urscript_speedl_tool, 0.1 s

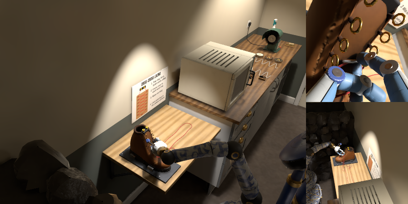R 59 1085 1217, -26 42 87, 88 -27 39, 15, tips 0 27 99, 8 3 148, -9 4 148. Base. Camera 2038, 3 54 84, 100 -5 0

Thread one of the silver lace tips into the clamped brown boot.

speedl(in_tool([0.004, -0.003, 0.003, 0.00, 0.00, 0.00]), a=5)
rq_move(254)
set_thumb([0.000, 0.007, 0.016])
set_index([0.027, 0.025, 0.019])
set_middle([-0.020, 0.026, 0.021])
set_base([0.000, 0.000, 0.00])
